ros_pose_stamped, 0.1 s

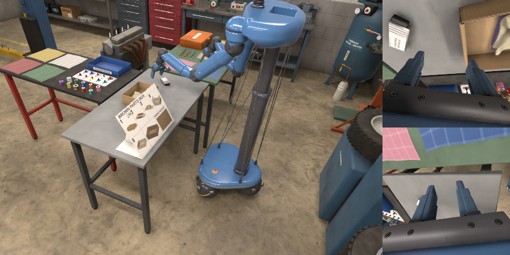R 459 -350 162, 42 6 -90, -91 2 -42, 37. L 699 50 154, 35 -14 -93, 39 92 0, 76. Base. Camera -237 1626 1093, 28 -73 -62, -91 -40 6
right_pose: {position: {x: 0.4591, y: -0.3504, z: 0.1623}, orientation: {x: -0.688, y: 0.692, z: -0.130, w: 0.176}}
right_gripper: {position: 0.0366}
left_pose: {position: {x: 0.6990, y: 0.0502, z: 0.1541}, orientation: {x: 0.193, y: 0.963, z: -0.036, w: 0.187}}
left_gripper: {position: 0.0763}
base: {forward: 0.0000, left: 0.0000, turn_left: 0.000}

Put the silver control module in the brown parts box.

right_pose: {position: {x: 0.4592, y: -0.3505, z: 0.1622}, orientation: {x: -0.688, y: 0.692, z: -0.130, w: 0.176}}
left_pose: {position: {x: 0.6966, y: 0.0153, z: 0.1547}, orientation: {x: 0.231, y: 0.954, z: -0.044, w: 0.185}}
base: {forward: 0.0000, left: 0.0001, turn_left: 0.000}
